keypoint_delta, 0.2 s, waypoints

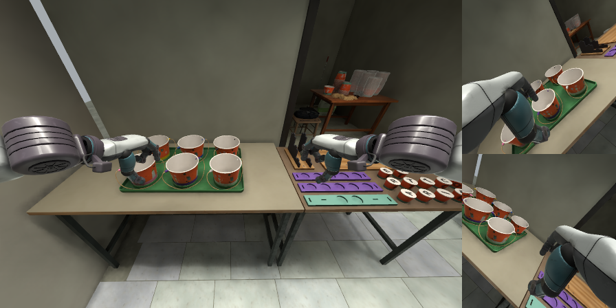R 270 332 396, -6 97 25, -25 -26 93, 45, tips 21 13 152, 21 103 153, 9 54 93. L -273 332 394, 6 97 25, -25 26 -93, 46, tips 21 -13 152, 21 -103 153, 9 -54 93. Base. Head 0 35. Camera 1416, 0 57 82, 100 0 0

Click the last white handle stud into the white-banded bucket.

R501500499497499502499501494t500500500i500499500m500500500 L500500498502499504498501496t500500500i500501500m500500499 B500500500
